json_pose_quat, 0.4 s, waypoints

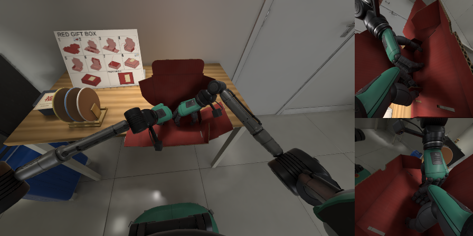R 498 -98 777, 0 0 -100, 7 100 0, 47, tips 15 16 124, 21 78 126, 3 78 125, -13 78 122, -28 80 109. L 519 6 784, 45 14 -88, -47 88 -10, 0, tips 14 -39 124, 20 -50 124, 5 -52 124, -13 -54 122, -28 -55 109. Base. Camera 154 -10 1246, 63 -9 -77, -12 -99 2
{"right": {"position": [0.498, -0.098, 0.777], "rotation": [0.002, 0.034, 0.999, 0.002], "gripper": 0.047, "thumb": [0.015, 0.016, 0.124], "index": [0.021, 0.078, 0.126], "middle": [0.003, 0.078, 0.125], "ring": [-0.013, 0.078, 0.122], "little": [-0.028, 0.080, 0.109]}, "left": {"position": [0.519, 0.006, 0.784], "rotation": [0.241, -0.246, 0.939, 0.010], "gripper": 0.000, "thumb": [0.014, -0.039, 0.124], "index": [0.020, -0.050, 0.124], "middle": [0.005, -0.052, 0.124], "ring": [-0.013, -0.054, 0.122], "little": [-0.028, -0.055, 0.109]}, "base": [0.000, 0.000, 0.000]}

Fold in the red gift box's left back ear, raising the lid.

{"right": {"position": [0.496, -0.108, 0.797], "rotation": [-0.003, 0.034, 0.999, -0.009], "gripper": 0.072, "thumb": [0.016, -0.001, 0.124], "index": [0.021, 0.091, 0.126], "middle": [0.004, 0.088, 0.125], "ring": [-0.013, 0.088, 0.122], "little": [-0.028, 0.090, 0.108]}, "left": {"position": [0.521, 0.008, 0.777], "rotation": [0.235, -0.251, 0.939, 0.014], "thumb": [0.022, -0.078, 0.101], "index": [0.019, -0.030, 0.113], "middle": [0.005, -0.042, 0.118], "ring": [-0.012, -0.047, 0.119], "little": [-0.026, -0.051, 0.108]}, "base": [0.000, 0.000, -0.001]}
